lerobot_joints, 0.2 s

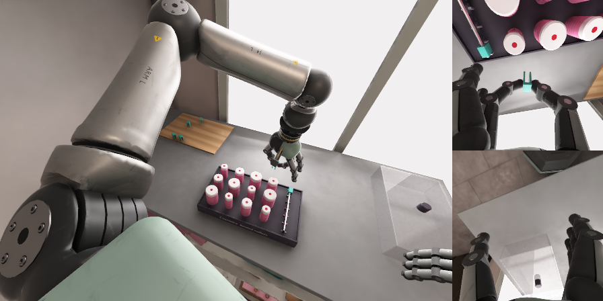R joints 129 48 -124 122 -74 20 69, 453 -253 148, 0 0 -100, 0 100 0, 126, tips 0 -75 145, 23 74 147, 0 74 147, -23 74 147. L joints 120 28 -121 106 -73 10 78, 552 192 129, 15 14 -98, -9 99 13, 8, tips 0 13 144, 23 -78 145, 0 -13 146, -23 -78 145. Torso joints 637. Base. Head 40 44. Camera 118 53 588, 55 47 -69, 65 -76 0
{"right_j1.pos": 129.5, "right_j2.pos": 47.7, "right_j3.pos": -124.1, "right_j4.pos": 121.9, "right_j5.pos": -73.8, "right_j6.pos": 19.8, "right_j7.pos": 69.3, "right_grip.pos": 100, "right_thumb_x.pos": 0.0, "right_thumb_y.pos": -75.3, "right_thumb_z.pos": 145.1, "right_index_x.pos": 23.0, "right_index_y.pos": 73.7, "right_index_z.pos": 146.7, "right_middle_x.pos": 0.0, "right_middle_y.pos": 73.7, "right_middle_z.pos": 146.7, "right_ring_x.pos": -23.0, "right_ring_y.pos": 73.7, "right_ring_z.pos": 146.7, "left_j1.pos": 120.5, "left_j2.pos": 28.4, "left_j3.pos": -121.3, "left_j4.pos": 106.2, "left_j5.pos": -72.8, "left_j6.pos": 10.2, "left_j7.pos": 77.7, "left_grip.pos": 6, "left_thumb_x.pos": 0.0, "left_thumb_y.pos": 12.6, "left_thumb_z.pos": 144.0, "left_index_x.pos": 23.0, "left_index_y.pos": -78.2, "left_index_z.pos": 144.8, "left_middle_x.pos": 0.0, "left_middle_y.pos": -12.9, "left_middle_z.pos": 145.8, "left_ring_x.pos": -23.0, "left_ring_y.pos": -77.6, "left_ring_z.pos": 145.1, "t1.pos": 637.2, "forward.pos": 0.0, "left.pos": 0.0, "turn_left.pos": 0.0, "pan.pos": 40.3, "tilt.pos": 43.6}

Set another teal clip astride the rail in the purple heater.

{"right_j1.pos": 129.4, "right_j2.pos": 47.7, "right_j3.pos": -124.1, "right_j4.pos": 121.9, "right_j5.pos": -73.8, "right_j6.pos": 19.8, "right_j7.pos": 69.3, "right_grip.pos": 100, "right_thumb_x.pos": 0.0, "right_thumb_y.pos": -75.3, "right_thumb_z.pos": 145.1, "right_index_x.pos": 23.0, "right_index_y.pos": 73.6, "right_index_z.pos": 146.8, "right_middle_x.pos": 0.0, "right_middle_y.pos": 73.6, "right_middle_z.pos": 146.8, "right_ring_x.pos": -23.0, "right_ring_y.pos": 73.6, "right_ring_z.pos": 146.8, "left_j1.pos": 121.9, "left_j2.pos": 21.9, "left_j3.pos": -120.5, "left_j4.pos": 107.0, "left_j5.pos": -72.1, "left_j6.pos": 14.9, "left_j7.pos": 89.2, "left_grip.pos": 0, "left_thumb_x.pos": 0.0, "left_thumb_y.pos": 0.4, "left_thumb_z.pos": 138.3, "left_index_x.pos": 23.0, "left_index_y.pos": -77.7, "left_index_z.pos": 145.0, "left_middle_x.pos": 0.0, "left_middle_y.pos": 8.3, "left_middle_z.pos": 135.8, "left_ring_x.pos": -23.0, "left_ring_y.pos": -77.3, "left_ring_z.pos": 145.5, "t1.pos": 637.8, "forward.pos": 0.0, "left.pos": 0.0, "turn_left.pos": 0.0, "pan.pos": 40.2, "tilt.pos": 43.6}
